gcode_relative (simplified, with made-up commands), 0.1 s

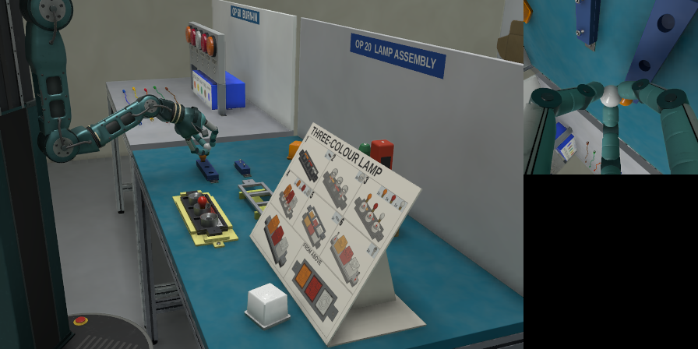R 350 340 86, 23 59 -78, -88 -23 -43, 18, tips 0 -17 151, 15 9 152, -15 9 152. Base. Camera 975 -1211 608, -26 90 -35, 96 28 1

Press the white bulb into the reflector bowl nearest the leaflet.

G91 G1 X2.7 Y2.5 Z5.9 A4.3 B3.8 C-2.6 S3.4
M100 (index) 1.0 0.0 0.5
